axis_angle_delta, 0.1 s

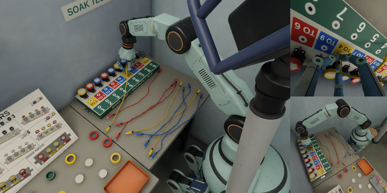R 621 -62 61, 8 16 -98, -1 99 16, 4, tips 0 -8 145, 9 7 144, -9 6 144. Base. Camera -1 489 781, 43 -49 -76, -77 -64 -3

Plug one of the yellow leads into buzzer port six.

position: -0.2 -0.1 -0.2; rotation: -0.70 0.70 -0.13 0.1; gripper: 2.2; thumb: 0.0 2.4 -1.6; index: -2.6 -1.7 -2.1; middle: 2.7 -1.5 -2.2
base: 0.0 0.0 0.0
